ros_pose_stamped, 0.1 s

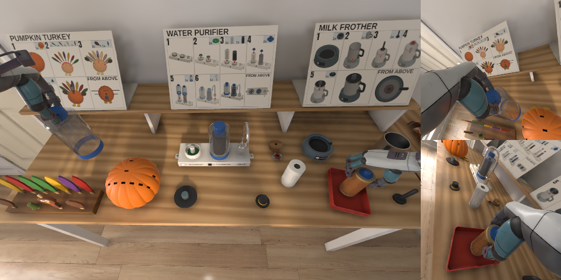R 411 -476 113, 0 0 -100, 86 50 0, 49, tips 21 22 153, 29 91 155, 5 90 154. L 764 413 405, 1 0 -100, -99 -17 -1, 37, tips 23 -29 153, 30 -88 155, 5 -84 154. Camera 272 104 741, 60 -15 -79, -30 -95 -4
right_pose: {position: {x: 0.4110, y: -0.4756, z: 0.1131}, orientation: {x: 0.498, y: 0.867, z: 0.002, w: 0.002}}
right_gripper: {position: 0.0488}
right_thumb: {thumb_x: 0.0214, thumb_y: 0.0215, thumb_z: 0.1533}
right_index: {index_x: 0.0294, index_y: 0.0914, index_z: 0.1546}
right_middle: {middle_x: 0.0055, middle_y: 0.0901, middle_z: 0.1543}
left_pose: {position: {x: 0.7636, y: 0.4128, z: 0.4045}, orientation: {x: -0.764, y: 0.645, z: -0.004, w: 0.002}}
left_gripper: {position: 0.0370}
left_thumb: {thumb_x: 0.0229, thumb_y: -0.0285, thumb_z: 0.1530}
left_index: {index_x: 0.0296, index_y: -0.0878, index_z: 0.1547}
left_middle: {middle_x: 0.0050, middle_y: -0.0840, middle_z: 0.1541}

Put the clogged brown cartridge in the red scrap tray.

right_pose: {position: {x: 0.4110, y: -0.4756, z: 0.1091}, orientation: {x: 0.497, y: 0.868, z: 0.002, w: 0.002}}
right_gripper: {position: 0.0339}
right_thumb: {thumb_x: 0.0229, thumb_y: 0.0466, thumb_z: 0.1483}
right_index: {index_x: 0.0291, index_y: 0.0750, index_z: 0.1510}
right_middle: {middle_x: 0.0061, middle_y: 0.0803, middle_z: 0.1515}
left_pose: {position: {x: 0.7634, y: 0.4128, z: 0.4052}, orientation: {x: -0.764, y: 0.645, z: -0.004, w: 0.002}}
left_gripper: {position: 0.0219}
left_thumb: {thumb_x: 0.0268, thumb_y: -0.0586, thumb_z: 0.1440}
left_index: {index_x: 0.0291, index_y: -0.0645, index_z: 0.1480}
left_middle: {middle_x: 0.0055, middle_y: -0.0786, middle_z: 0.1526}
